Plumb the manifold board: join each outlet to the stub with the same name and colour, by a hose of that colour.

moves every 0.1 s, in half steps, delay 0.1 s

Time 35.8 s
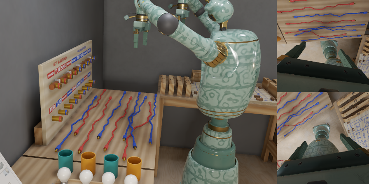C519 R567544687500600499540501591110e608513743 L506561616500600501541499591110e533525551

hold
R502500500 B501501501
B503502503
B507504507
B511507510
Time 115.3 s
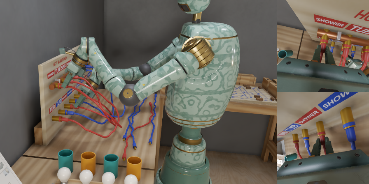C519 R425644584448579468509542590015e514602640 L420600545450587505511501599015e494594507

R480502506 L484502497
R492502503e507506513 L496502498
R502500502 L504500498
R504500502 L504500498
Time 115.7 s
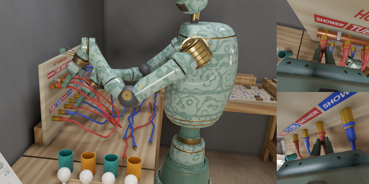C519 R425644584447578468509542590015e515603642 L420600545449586505510500599015e495596507

L504500500
R502500502
hold
hold
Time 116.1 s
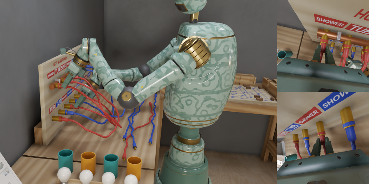C519 R425644584446578469509542590015e515603642 L420600545448585505510501599015e496596507

R504500502500502500517 L502500500500500500517
R504498502 L502496500
R511488505 L506486499
R515478509 L512476497
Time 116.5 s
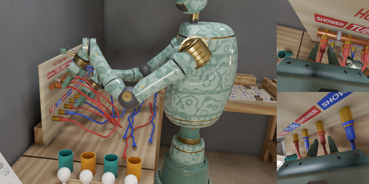C519 R426643585445578469510543590032e516604643 L421599545448585505510501599032e496596507

R526466520 L517468486500494502500
R537456529 L522466472502488504500
R552466541502506498500 L525490447507476507500
R568484546506516495500 L530520429509466509500
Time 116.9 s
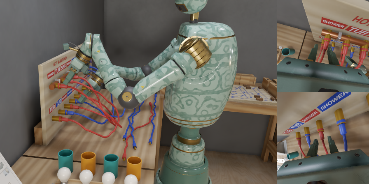C519 R433636591445578470511542590032e520606650 L425594539445584502501498600032e497597505

R587502546507530493500 L543546422509458509500
R599510545507540493500 L556558427509454507500
R607512547509546493500 L566568436509454505500
R609512550509548493500 L571572443508452503500
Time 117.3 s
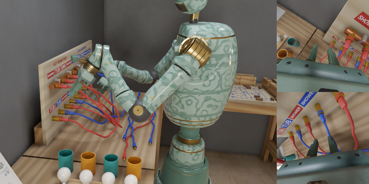C519 R453637600443582489536536586032e534615653 L435606524442581490470491595032e511609497

R609510550507548493500 L576574449506452503500
R609510552507550493500e590540470 L580574455506452501500
R609510554509550493500e593536463 L583574460506452501500
R610512556510550495500e601530459 L583572464508450501500
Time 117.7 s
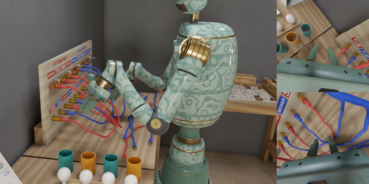C519 R475638610447584512564530571032e553624648 L451621514447581475440485579032e530619494

R608518558510550495500e605522460 L585570466506450499500
R608522560509550493503e603512466 L589568468506452499503
R601530567509550491500e597504479 L594566471506452497500
R593536574509550491500e593498484 L594562471506452497500
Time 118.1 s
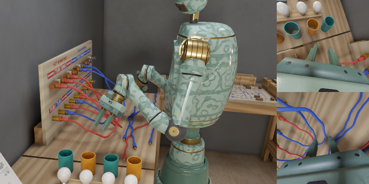C519 R495642621457584532583525549035e569627643 L467634507456582463419482556035e544624496

R578540585507550493500e587492484 L594560471506450497500
R567540594505550493500e577490485 L596558471506452497500
R558536603503548494500e558490495 L590552474506456497500
R550528604502548496500e540492502 L580546477506462495500e574498537
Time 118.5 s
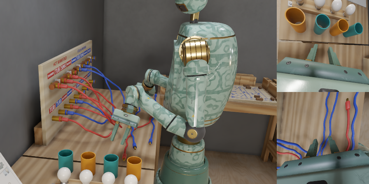C519 R512650642477584548597518514035e589625640 L489648500474585454404482520035e567625500

R536520589500540498500 L555530483504472498500
R526514568500530498500 L529516491500486498500
R516508539500518500500 L510506497500494498500
L502502500
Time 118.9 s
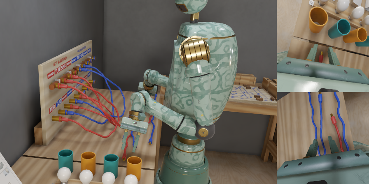C519 R518654656489585552598517492035e593624640 L497652498482586452402483507035e574625504

L500498500500500500500
R500500500
hold
L500500500
hold
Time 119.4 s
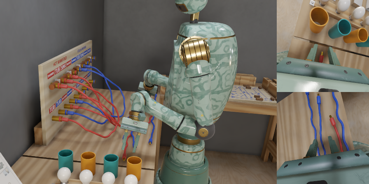C519 R518654657489585552598518492035e593624640 L497652498482586452402483507035e574625505

hold
B500497500
B500490500
B499479501
B499469501
B499460501
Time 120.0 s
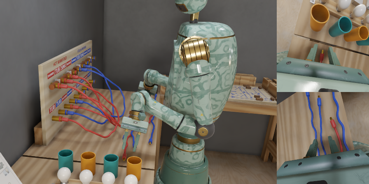C519 R519654662489585552598517492035e594624648 L498652503482586452402483506035e575625512

B499454501
B498451502
B498451502
B499454501
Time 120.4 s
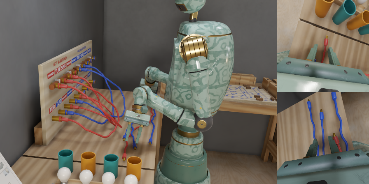C519 R521654678489585552598517492035e596624663 L501652520482586452402483506035e577625527

B499460501
B499468501
B499477501
B500488500
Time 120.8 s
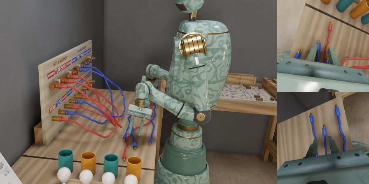C519 R523654697489585552598518492035e599624682 L504652538482586452402483506035e580625546

hold
hold
hold
hold
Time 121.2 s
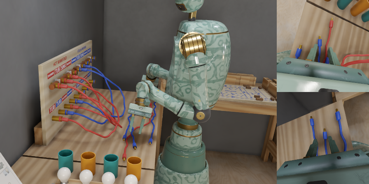C519 R523654698489585552598517493035e599624683 L504652539482586452402483506035e580625547

hold
hold
hold
R500510504499498492500 L502510496499500492500
